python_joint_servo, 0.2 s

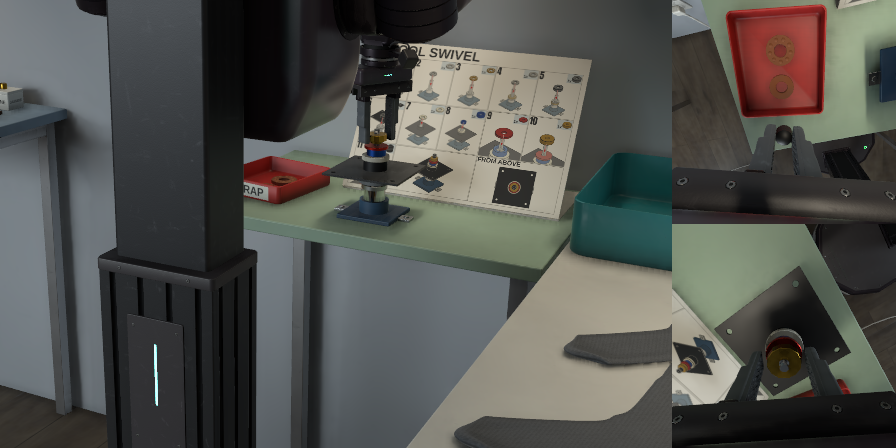R joints 111 10 -119 89 -65 21 110, 494 -22 147, 0 0 -100, -86 51 0, 45. L joints 111 42 -117 100 -75 12 -52, 495 214 156, 0 0 -100, -32 -95 0, 17. Torso joints 734. Base. Camera -1122 -642 560, 87 37 -32, 40 -92 3
right.servo_j([1.935, 0.171, -2.072, 1.560, -1.141, 0.358, 1.917])
right.gripper.move(0.045)
left.servo_j([1.934, 0.731, -2.043, 1.749, -1.302, 0.215, -0.908])
left.gripper.move(0.017)
torso.move(0.734)
base.move(0.000, 0.000, 0.000)

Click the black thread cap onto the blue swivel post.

right.servo_j([1.993, 0.142, -2.149, 1.577, -1.057, 0.408, 1.480])
left.gripper.move(0.000)
